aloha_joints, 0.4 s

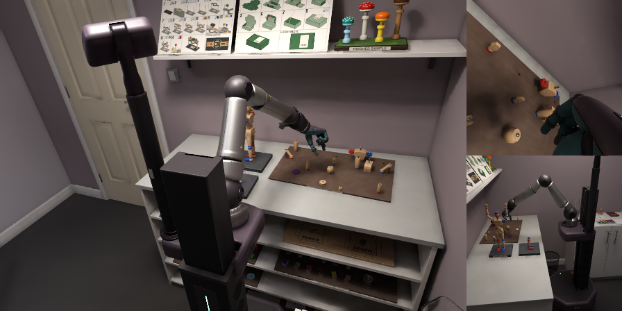R joints -4 38 -21 89 -41 29 41, 612 -215 143, -20 -40 -89, 89 -45 0, 23, tips 15 21 125, 15 73 126, 6 44 74, -10 40 66, -21 39 60. Torso joints 645. Base. Camera -644 -398 859, 77 39 -50, 39 -91 -10
[-0.072, 0.672, -0.372, 1.555, -0.723, 0.507, 0.715, 0.24, 0.015, 0.021, 0.125, 0.015, 0.073, 0.126, 0.006, 0.044, 0.074, -0.010, 0.040, 0.066, -0.021, 0.039, 0.060, 0.645, 0.000, 0.000, 0.000]

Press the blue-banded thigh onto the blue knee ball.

[0.255, 0.890, -0.194, 1.172, -0.583, 0.524, 0.422, 0.23, 0.015, 0.021, 0.125, 0.015, 0.073, 0.126, 0.006, 0.044, 0.074, -0.010, 0.040, 0.065, -0.021, 0.039, 0.060, 0.645, 0.000, 0.000, 0.000]
